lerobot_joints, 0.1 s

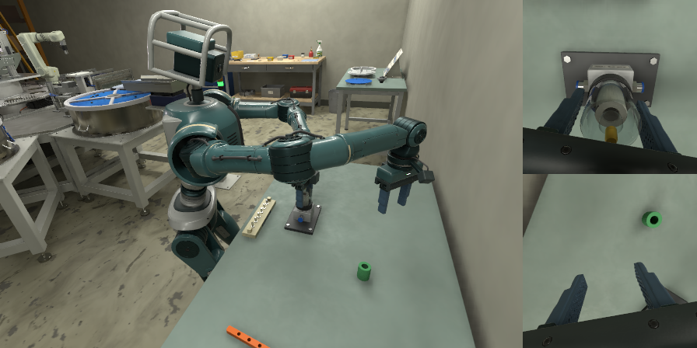R joints 110 44 -111 68 -74 89 -90, 560 -338 190, 0 0 -100, -93 -37 0, 62. L joints 90 -8 -94 84 90 -86 -125, 364 -133 90, 0 1 -100, 60 80 1, 64. Torso joints 426. Base. Camera 194 -926 645, 3 87 -49, 100 -6 -5
{"right_j1.pos": 110.2, "right_j2.pos": 44.1, "right_j3.pos": -110.7, "right_j4.pos": 68.4, "right_j5.pos": -74.3, "right_j6.pos": 89.3, "right_j7.pos": -90.4, "right_grip.pos": 56, "left_j1.pos": 89.9, "left_j2.pos": -8.2, "left_j3.pos": -94.1, "left_j4.pos": 83.8, "left_j5.pos": 90.3, "left_j6.pos": -86.2, "left_j7.pos": -124.7, "left_grip.pos": 58, "t1.pos": 426.0, "forward.pos": 0.0, "left.pos": 0.0, "turn_left.pos": 0.0}

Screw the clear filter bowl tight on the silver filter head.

{"right_j1.pos": 110.2, "right_j2.pos": 44.1, "right_j3.pos": -110.7, "right_j4.pos": 68.4, "right_j5.pos": -74.3, "right_j6.pos": 89.3, "right_j7.pos": -90.4, "right_grip.pos": 56, "left_j1.pos": 89.9, "left_j2.pos": -8.2, "left_j3.pos": -94.1, "left_j4.pos": 83.7, "left_j5.pos": 90.3, "left_j6.pos": -86.3, "left_j7.pos": -109.2, "left_grip.pos": 58, "t1.pos": 426.1, "forward.pos": 0.0, "left.pos": 0.0, "turn_left.pos": 0.0}
